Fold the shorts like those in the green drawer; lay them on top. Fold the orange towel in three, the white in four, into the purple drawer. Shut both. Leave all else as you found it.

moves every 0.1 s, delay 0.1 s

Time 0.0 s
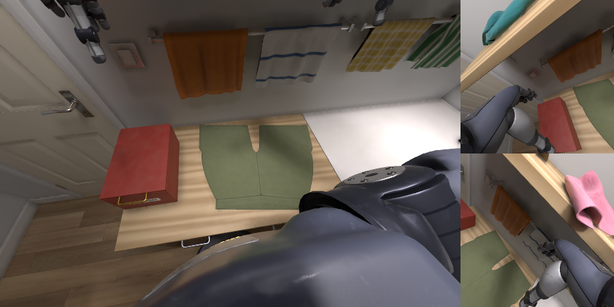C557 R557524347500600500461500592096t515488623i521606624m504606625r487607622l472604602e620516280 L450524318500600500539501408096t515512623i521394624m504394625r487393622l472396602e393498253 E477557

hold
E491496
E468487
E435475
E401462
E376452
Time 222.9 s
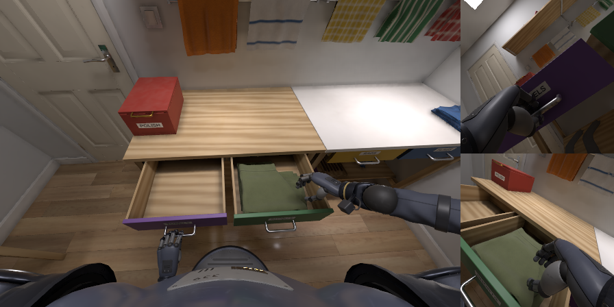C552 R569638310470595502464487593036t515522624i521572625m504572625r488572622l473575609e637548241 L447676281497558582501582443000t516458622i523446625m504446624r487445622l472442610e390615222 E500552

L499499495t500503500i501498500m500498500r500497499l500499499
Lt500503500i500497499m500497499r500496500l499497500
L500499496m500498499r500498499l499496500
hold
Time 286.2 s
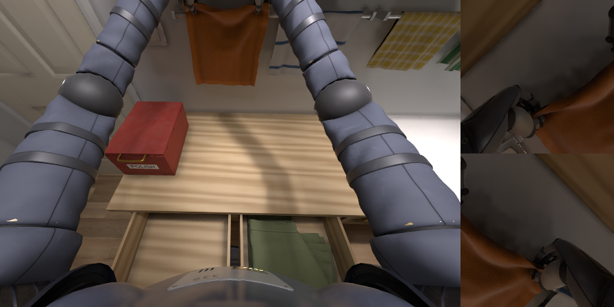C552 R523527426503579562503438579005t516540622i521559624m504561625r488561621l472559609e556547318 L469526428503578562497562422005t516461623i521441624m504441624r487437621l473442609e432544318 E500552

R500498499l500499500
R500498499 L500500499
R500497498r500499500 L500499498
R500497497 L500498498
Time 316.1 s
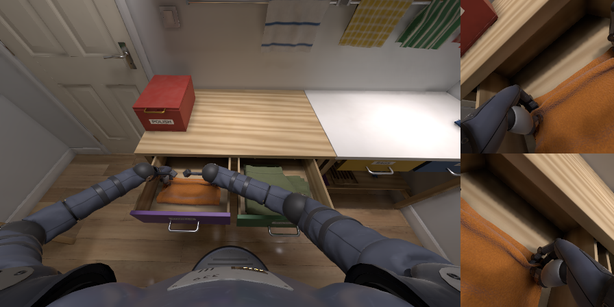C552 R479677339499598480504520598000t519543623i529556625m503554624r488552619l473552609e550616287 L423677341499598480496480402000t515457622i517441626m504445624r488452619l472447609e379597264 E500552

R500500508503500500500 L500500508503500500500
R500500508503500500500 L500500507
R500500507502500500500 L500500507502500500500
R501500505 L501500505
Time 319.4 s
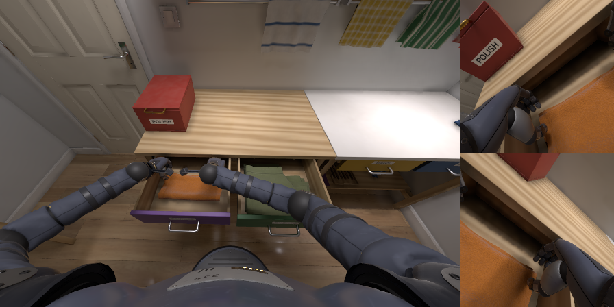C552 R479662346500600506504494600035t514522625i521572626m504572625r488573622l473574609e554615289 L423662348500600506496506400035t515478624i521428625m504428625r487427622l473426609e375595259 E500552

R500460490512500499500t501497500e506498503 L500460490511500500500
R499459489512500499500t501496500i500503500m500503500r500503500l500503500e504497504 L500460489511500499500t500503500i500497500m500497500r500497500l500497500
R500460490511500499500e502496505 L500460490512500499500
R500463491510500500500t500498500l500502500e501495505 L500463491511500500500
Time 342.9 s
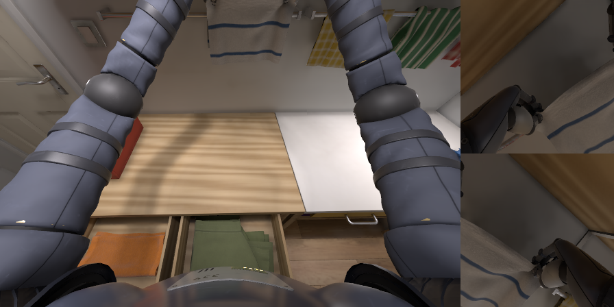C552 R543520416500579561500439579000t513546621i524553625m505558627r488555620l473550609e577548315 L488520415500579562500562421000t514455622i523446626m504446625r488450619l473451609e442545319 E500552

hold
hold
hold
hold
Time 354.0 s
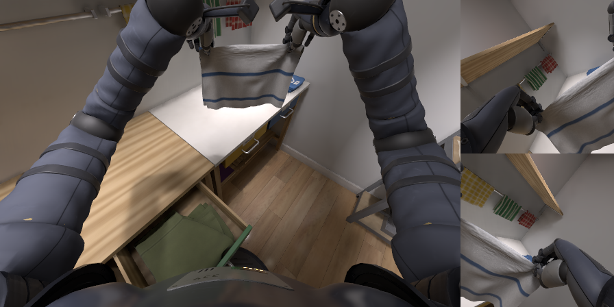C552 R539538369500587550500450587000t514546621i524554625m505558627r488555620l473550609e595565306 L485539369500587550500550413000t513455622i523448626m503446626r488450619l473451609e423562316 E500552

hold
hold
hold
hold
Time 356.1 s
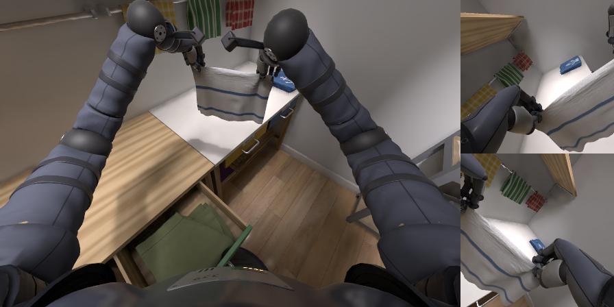C552 R524561372504595532513468594000t514546621i524554625m505558627r488555620l473550609e580571312 L473560391511595530467532411000t513455622i523448626m503446626r488450619l473451609e413571311 E500552

R485523503496503500500 L490523519496508502500
R485524503496503501500 L491524519496508502500
R485525503495503501500e488507501 L492525518496509502500
R485524503495503501500 L492525517496509502500
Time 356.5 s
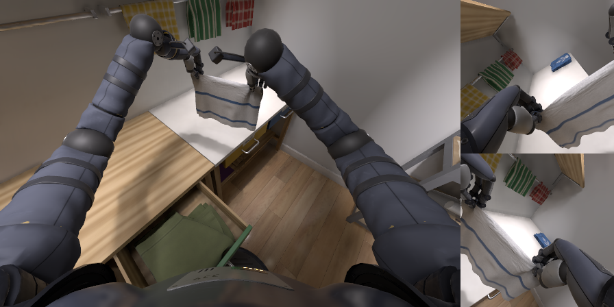C552 R517571373505597525517474595000t514546621i524554626m505558627r488555620l473550609e574574312 L469571398511597523455525414000t513455622i523448626m503446626r488450619l473451609e413572311 E500552

R486523502496503501500 L492523516497508502500
R486522502497503501500e492502501 L493522515498507501500
R488522502497503500500e497498501 L494521513498506501500
R489520501497502501500e499494502 L495521511498506502500
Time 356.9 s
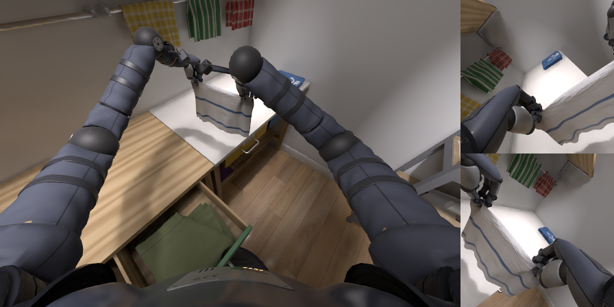C552 R511581374505598520522480595000t514546621i524554626m505558627r488555620l473550609e569576313 L466581405512598517445520419000t513454622i523448626m503446626r488450619l473451609e416572312 E500552

R489520501498501501500e499495502 L496520510498506502500
R490520501498502501500e499494502 L496520510498506501500
R489520501498502501500e497495502 L496520511499506501500
R489520501498502501500e494499501 L496520511499506502500
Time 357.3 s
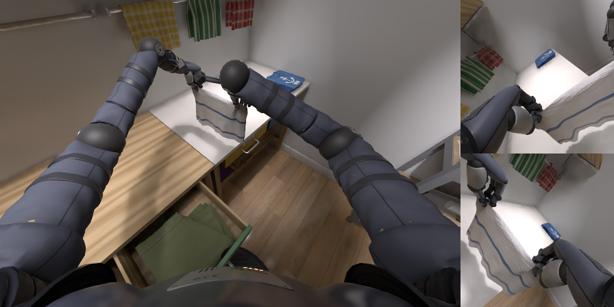C552 R507588375504599516525483595000t514546621i524554626m505558627r488555620l473550609e568574314 L464588409511599513439517423000t513454622i523448626m503446626r488450619l473451609e420571314 E500552

R490519501498501500500 L496518510499505502500
R494512501498501500500 L498511506499503501500
hold
hold
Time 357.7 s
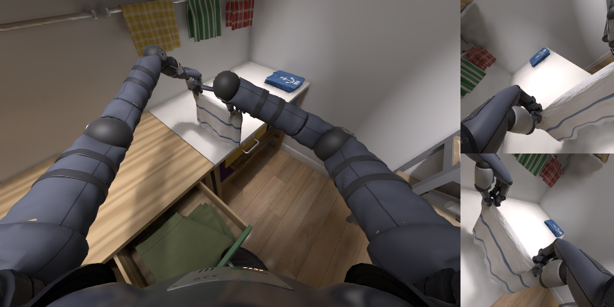C552 R503596375504599513527486595000t514546621i524554626m505558627r488555620l473550609e565575314 L463596412510599510433514427000t513454622i523448626m503445626r488450619l473451609e426568316 E500552

hold
R501499499
hold
hold
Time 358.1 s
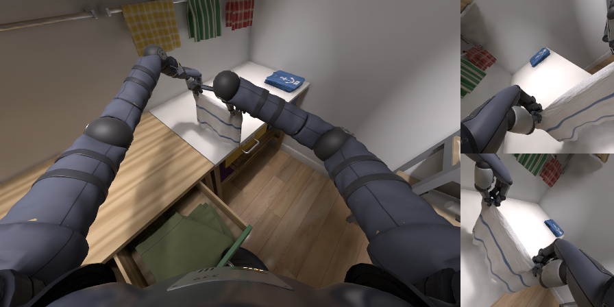C552 R503596375504599513527486595000t514546621i524554626m505558627r488555620l473550609e565575314 L463596412509599510433514427000t513454622i523448626m503445626r488450619l473451609e426568316 E500552

hold
hold
hold
hold
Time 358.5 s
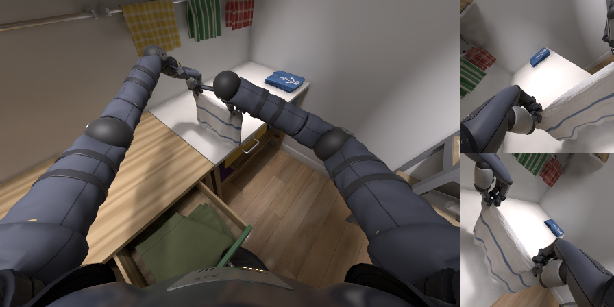C552 R503596375504599513527486595000t514546621i524554626m505558627r488555620l473550609e565575314 L463596412509599510433514427000t513454622i523448626m503445626r488450619l473451609e426568316 E500552

hold
hold
hold
hold
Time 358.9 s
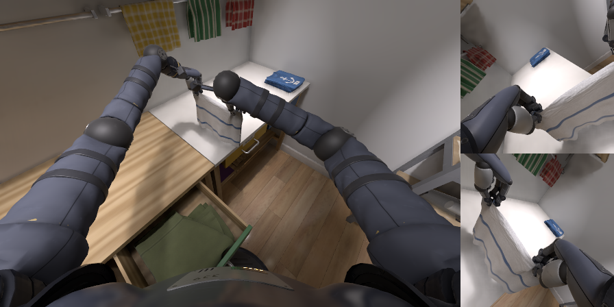C552 R503596375504599513527486595000t514546621i524554626m505558627r488555620l473550609e565575314 L463596412509599510433514427000t513454622i523448626m503445626r488450619l473451609e426568316 E500552

hold
hold
hold
hold
R498502496 L496501496
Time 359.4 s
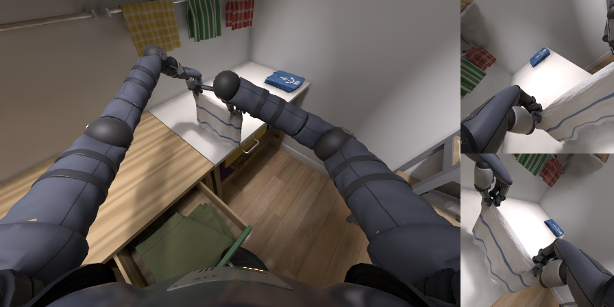C552 R503596375504599513527486595000t514546621i524554626m505558627r488555620l473550609e565575314 L463596412509599510433514427000t513454622i523448626m503445626r488450619l473451609e426568316 E500552

R495504492 L493503492
R492504489 L492505490
R492504489 L492505490
R493504490 L492505490
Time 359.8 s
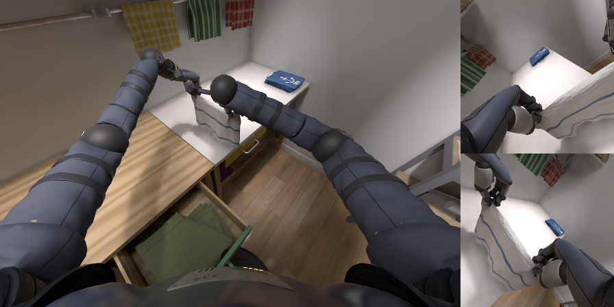C552 R501597372504599513527486595000t514546621i524554626m505558627r488555620l473550609e565576314 L461597409509599510433514427000t513454622i523448626m503445626r488450619l473451609e422572314 E500552

R494505490 L492505490
R493505490 L493505490
R493505490 L492504490
R493504490501500500500 L492504490500500499500
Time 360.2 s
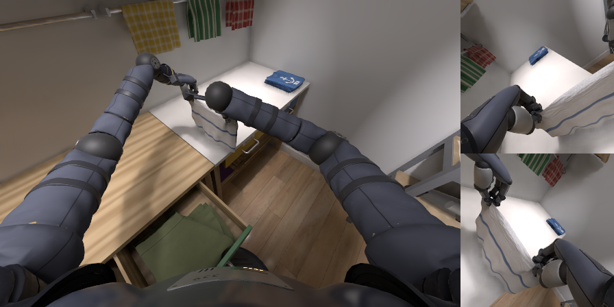C552 R498600369504599513527486595000t514546621i524554626m505558627r488555620l473550609e563578313 L458600405509599510433514427000t513454622i523448626m503445626r488450619l473451609e417576311 E500552

R493504490 L492505491501500499500
R493504490 L492505491
R493505490 L492504491
R492506490501499500500 L492506490
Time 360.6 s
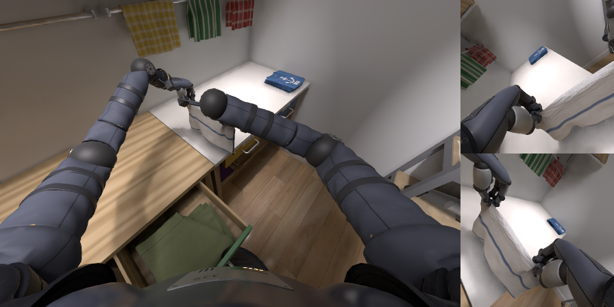C552 R495601365504599514528485595000t514546621i525554626m505558627r488555620l473550609e561580313 L455601401510599511433515427000t513454622i523448626m503445626r488450619l473451609e412580308 E500552

R492507490 L491507490500500499500
R492509489501500499500 L491509490e486508488
R491511489 L490511490501500499500
R491513489 L490514489
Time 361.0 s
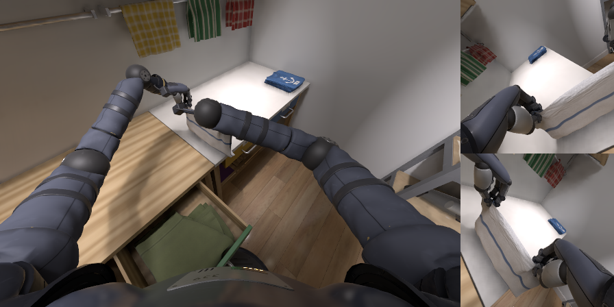C552 R491605360505599516527484595000t514546621i525554626m505558627r488555620l473550609e559582312 L451605397511599512433516427000t513454622i523448626m503445626r488450619l473451609e407584304 E500552

R491514489501500500500 L490514489501500499500
R491514489e495506497 L490514489
R491514489501500500500e494505498 L490514489501500499500
R490515489501500500500 L490515489
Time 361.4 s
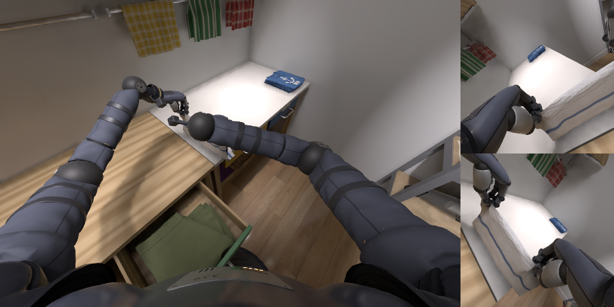C552 R487611356505598517527482595000t514546621i524554626m505558627r488555620l473550609e556585311 L447611393512598513433518428000t513454622i523448626m503445626r488450619l473451609e402588299 E500552

R490515488 L490515489
R491514489501500499500 L490514490501501499500
R491515488502499499500 L490515489
R490515488 L490515489501500499500
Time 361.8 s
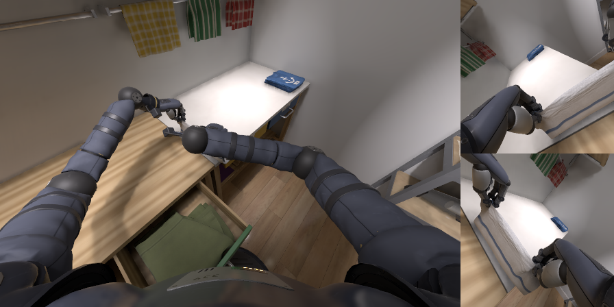C552 R483617352506598518527481594000t514546621i524554626m505558627r488555620l473550609e553588309 L443617389513598514433520428000t513454622i523448625m503445626r488450619l473451609e398592293 E500552

R490515489501500500500 L490514489
R491515489 L490514489501500499500
R491515489501500500500 L490515489
R491514489e493500499 L490515489501500499500
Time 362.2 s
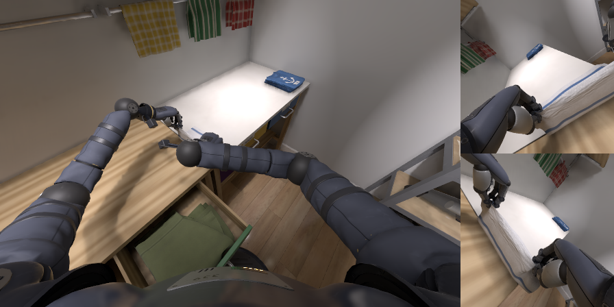C552 R479623347506598520527479594000t514546621i524554626m505558627r488555620l473550609e549592307 L439623384515598516434521428000t513454622i523448625m503445626r488450619l473451609e394596287 E500552

R491515489501500500500e493495502 L490514490
R491514489e492498500 L490515489501500499500
R491514489501500499500 L490514489
R491514489501500499500 L490514490501500499500
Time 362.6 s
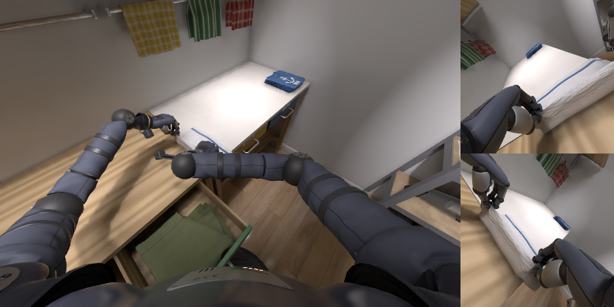C552 R475629343506597522527478594000t514546621i524554626m505558627r488555620l473550609e546592307 L435630380516597517434523429000t513454622i523448625m503445626r488450619l473451609e391599281 E500552

R491513490501500500500 L491513491
R493512491501499500500 L492512491
R494510492e494510493 L493509492501500499500
R494508493501500500500 L494508493
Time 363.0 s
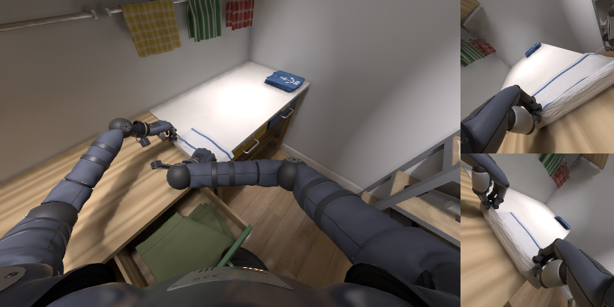C552 R471635339507597523526476593000t514546621i524554626m505558627r488555620l473550609e543595305 L431635376517597518434524429000t513454622i523448625m503445626r488450619l473451609e388601276 E500552

R495507493502500500500 L494507494501500499500
R495507493 L494507494
R495508493501500499500 L495507494501500499500
R495507494 L495507495
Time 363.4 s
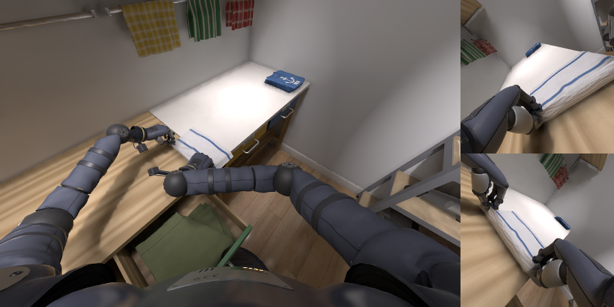C552 R469638336507597525526474593000t514546621i524554626m505558627r488555620l473550609e540598302 L429638373518597519435526429000t513454622i523448625m503445626r488450619l473451609e387602272 E500552

R496507495501500500500 L495507495501500499500
R498505496 L496504496
hold
L500500500
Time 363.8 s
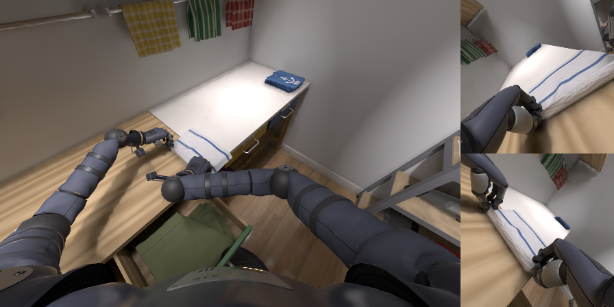C552 R467640335507596526526473592000t514546621i524554626m505558627r488555620l473550609e538599301 L427640372519596520435528429000t513454622i523448625m503445626r488450619l473451609e386603269 E500552

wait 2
Li496520491
R499500498 L498499499
R497500497501499499500 L497500497501500500500
R497500496 L496500496t507472484i496520490
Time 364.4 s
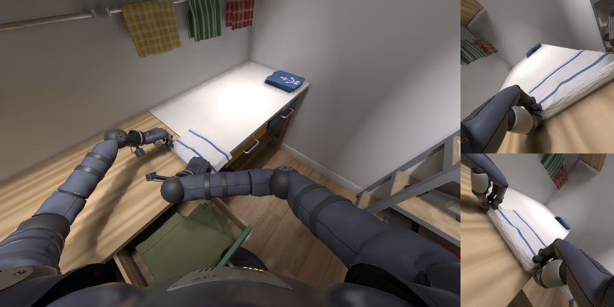C552 R467640334507596527526472592000t514546621i525554626m505558627r488555620l473550609e538599301 L427640371519596520435528429000t513455622i523448626m503446626r488450619l473451609e386603269 E500552

R497499496501499500500 L496500496501500499500t507472485
R498499497501499500500t504519491i495486494m500489495r499500501l499502500 Lt505480490i497514493m501509495r500498501l499498500
R499500498t502503499i497495497m499495497r499501501l499505500 L499500499t504495499i498503498m501503498r500495502l499495500
Rt502492502i498502499m499499498r499502502l500506500 Lt503507502i498496499m501498499r500493502l499493500
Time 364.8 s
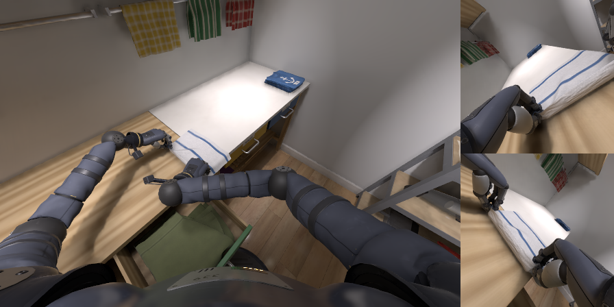C552 R466640333507596528525471592000t513546621i522555626m505558627r488556620l472551609e537600300 L426640370520596522435529430000t512455622i523448626m503445626r488449620l472450609e385603267 E500552

Rt503490503i499502499r500502501l501506500 Lt503509503i498495500m501498499r500494501l501494500
Rt503489504l500505500 Lt503510502l500494500
Rt501491502i499504501m500503500r500503500l500506500 Lt501509502i500496500m500496500r500496500l500494500
Rt500496500 Lt500504500l500495500
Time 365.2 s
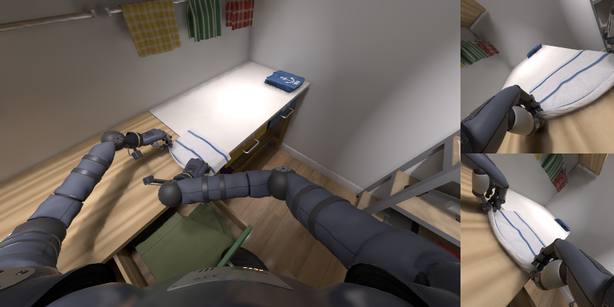C552 R466640333508596528525471592006t516536625i521557625m504556625r488558622l473558609e536600300 L425640370520596522435529430006t516464624i521443626m504443625r488443621l473442609e385603267 E500552

Rt499499499 L500499499
hold
Rt500498500i500503500m500503500r500503500l500503500 L500500499t500502500i500497500m500497500r500497500l500497500
R500499499t500498500
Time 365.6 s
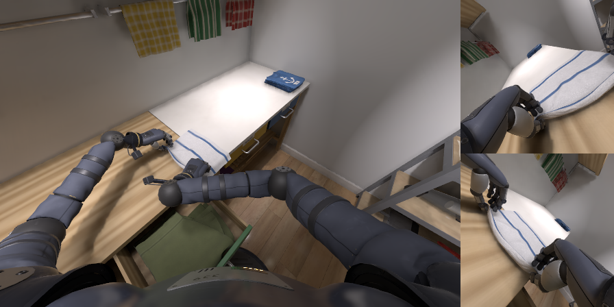C552 R466640333508596528525471592011t515534624i521560626m504559625r487560622l473562609e536600300 L425640370520596521435529430011t515466624i521440625m504440625r488440621l473438609e385603267 E500552

Lm500498500
hold
Rt500497500i500503500m500503500r500503500l500503500 Lt500503500i500497500m500497500r500497500l500497500
hold
R499500500i500502500 L499499499m500498500
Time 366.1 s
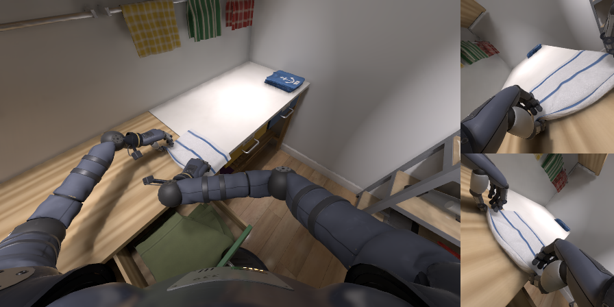C552 R466640333508596528525471592016t515531624i521563626m504562625r487563622l473565609e536600300 L425640370520596521435529430017t515469625i521437625m504437625r488437621l473435609e385603267 E500552

hold
Rt500497500i500503500m500503500r500503500l500503500 Lt500503500i500497500m500497500r500497500l500497500
hold
R500500499i500502500 Li500498500
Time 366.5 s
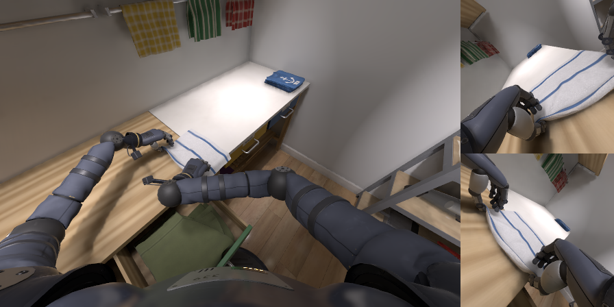C552 R465640333508596528525471592022t515529624i521565626m504565625r487566622l473568609e536600300 L425640370520596521435529430022t515471625i521434625m504435625r488434621l473432609e384603266 E500552

hold
Rt500497500i500503500m500503500r500503500l500503500 Lt500503500i500497500m500497500r500497500l500497500
hold
Lt500503500i500498500m500498500
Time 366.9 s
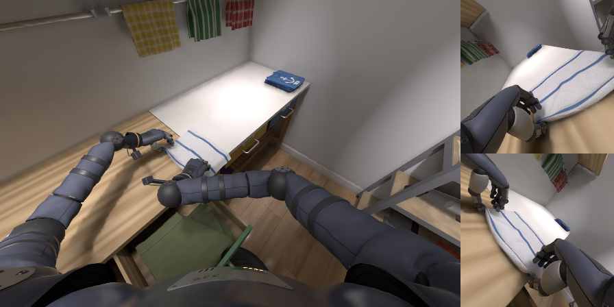C552 R465640332508596528525471592028t515525624i521569626m504568625r487569622l473571609e536600300 L425640370520596521435529430029t515475625i521431625m504431625r488430621l473429609e384603266 E500552

R500499500
R500499499 L499499499
R498498497500498500500 L498498497
R497496495500497500500e500503498 L496496495
R496495495500497500500e500505496 L496495495
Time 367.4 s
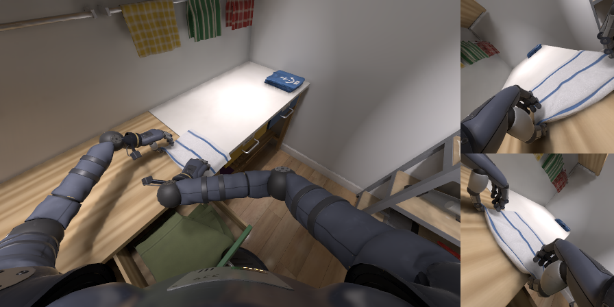C552 R465640332507596528524471593031t515524624i521571626m504570625r487571622l473573609e536600300 L425640369520596521435529430032t515477624i521430625m504430625r488429621l473427609e384602266 E500552

R496495495500497500500e499505495 L496495495
R495495495500497500500 L496495494
R496495495500497500500t500499500i500501500m500501500r500501500l500501500 L495495494t500501500i500499500m500499500r500499500l499499500
R497491495501495500500 L496491495501500499500
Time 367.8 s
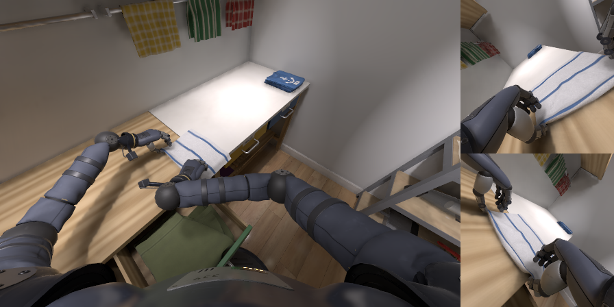C552 R463638330506596528519471594031t515524624i521571626m504570625r487571622l473573609e535601298 L423638367520596522435529430032t515477624i521430625m504430625r488429621l473427609e382601264 E500552

R498487495502493500500t500498500i500502500m500502500r500502500l500502500 L498487496t500502500i500498500m500498500r500498500l500498500
R499485496502492500500 L498485496502500499500r500499500
R499485496502492500500t500497500m500502500r500502500l500502500 L498485496502500498500t500502500i500498500m500498500r500498500l500498500
R499485496503492500500 L499485496
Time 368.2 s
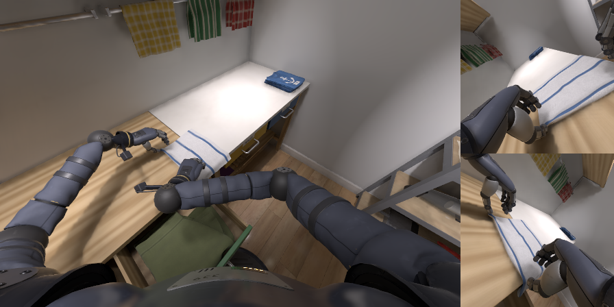C552 R462633328504595531511469594035t515522624i521572626m504572625r487573622l473575609e537600300 L421633365521595523435531430035t515478624i521428625m504428625r488427621l473426609e379599261 E500552

R499486496503493500500 L498485497501500499500
R499491498501496500500 L499491498501500499500
L500497499
hold
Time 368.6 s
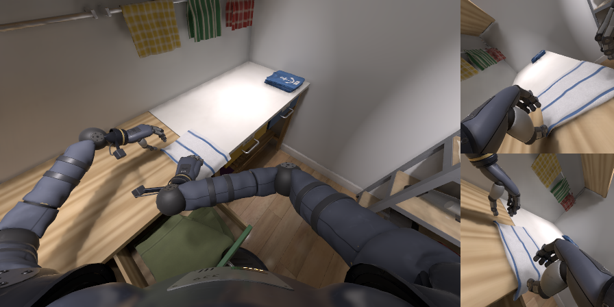C552 R461627327501594534502466594038t514520624i521573626m504573625r487574622l473576609e539598302 L421627364523594525436534431038t515479624i521427625m504427625r488426621l473425609e377598260 E500552

R500500500
hold
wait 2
R508498504502494500500i500501499m500501500l499501500 L506498492501494499500t500501500i500499500l500499500
R516496509504489501500t501499500r500501500e533503504 L512495483503488498500m500499500r500499500e488493475
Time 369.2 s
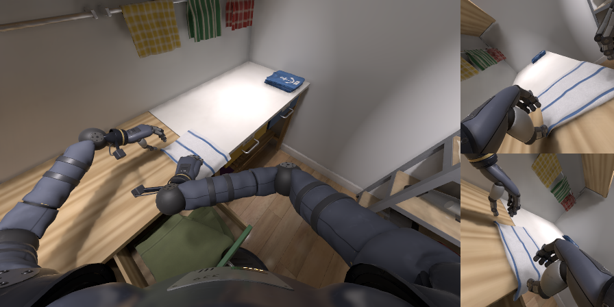C552 R461627327501594534502466594038t514520624i521573626m504573625r487574622l473576609e539598302 L421627364523594525436534431038t515479624i521427625m504427625r488426621l473425609e377598260 E500552

R521495511505487501500i500502500e541502504 L517493479504486498500l500499500
R521495510505487501500m500501500r500501500l500501500 L518493479504486498500t500502500i500499500m500499500r500499500l500499500
R520495511505487501500t500499500 L518494480504487498500m500499500l500499500
R519496512504487501500t500499500i500501500m500501500r500501500l500501500 L517495480504487497500i500499500m500499500r500499500l500499500
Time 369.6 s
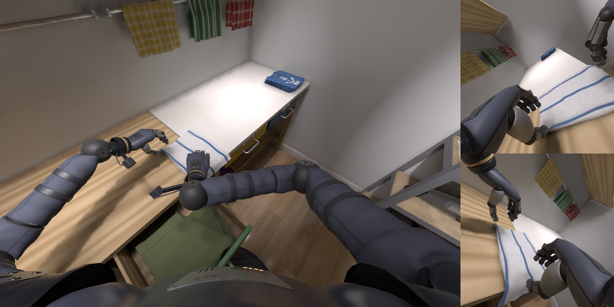C552 R468625331493592540486460591040t515520624i521575625m504574625r487575622l472577609e554597305 L426625356520592534451539422039t515480624i521426625m504426626r487425621l473424609e373596249 E500552

R520497512505487501500 L517495480505486497500l500499500
R520498511505488502500t500499500m500501500r500501500l500501500 L518496480505486498500i500499500m500499500r500499500l500499500
R520500511505488502500 L520498481505486499500
R520502511505487503500t500499500i500501500m500501500r500501500l500501500e541486495 L521500482506486500500t500501500i500499500r500499500l500499500
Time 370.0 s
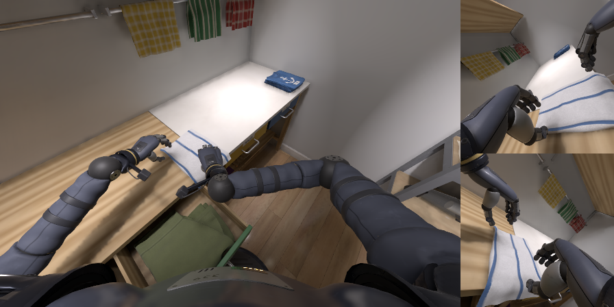C552 R476624336484588544470453583041t515519624i521575625m504575625r487576622l472578609e572593305 L434622348516588544469547417042t515481624i521425625m504425626r487424621l473422609e381607238 E500552

R520504511505487504500t500499500 L522501482506486500500
R519505511505488504500t500499500m500501500l500501500 L524502481506487500500i500499500m500499500r500499500l500499500
R519506510505488504500t500499500 L525502481506487500500
R519507510506488504500t500499500i500501500r500501500l500501500 L525502481507487500500t501501500r500499500l500499500
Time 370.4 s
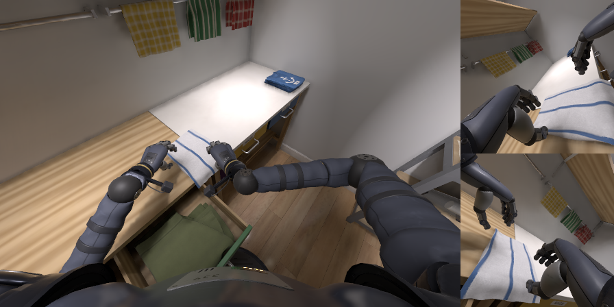C552 R484625341471584546458446573043t515518624i521576625m504576625r487576622l472578609e589588301 L443622340508584554486554417043t514482624i521424625m504424626r487423621l473421609e404624226 E500552

R519507510506488504500 L525503482507487500500e563511468
R518506510505489504500 L523503483506488500500e547503472
R512504506503493502500 L514501489504492501500t500501500e510498489
R504502502 Le474496507
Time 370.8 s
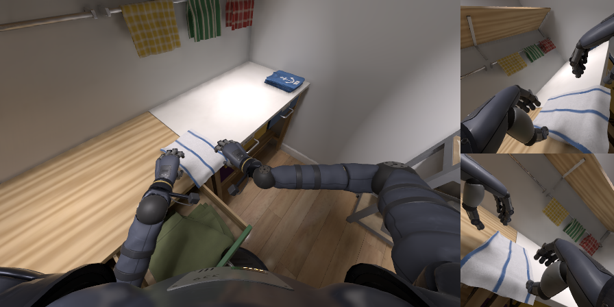C552 R490627345460579547450438561044t515517624i521577625m504576625r487577622l472579609e601587294 L452623333499579561501561421044t515483624i521424625m504423626r487423621l473421609e429630213 E500552

Le456495518
Le453492522
Le455489525
Le457486527
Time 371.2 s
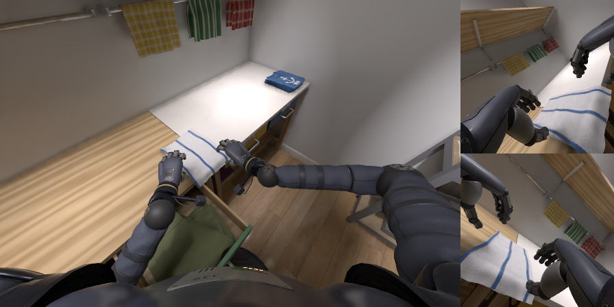C552 R493628345458578547449437558045t515517624i521577625m504576625r487577622l472579609e603587293 L454623331495577563504563423045t515483624i521424625m504423626r487423621l473421609e415627218 E500552

Le459484529
Le462482531
Le466481532
Le469479532
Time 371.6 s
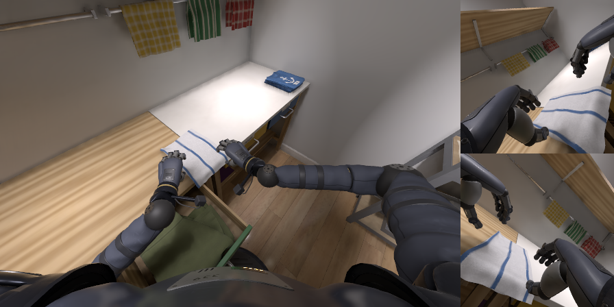C552 R492628345458578547449437558045t515517624i521577625m504576625r487577622l472579609e602587293 L454623332495577563504564423045t515483624i521424625m504423626r487423621l473421609e397621230 E500552

Le473478533
R501500501500499501500t500499500m500501500 L501500499500499500500i500499500m500499500e481482530
R506502504502495502500 L509503494502495500500e505503515
R513505507504491504500 L518506488505490500500e530524499
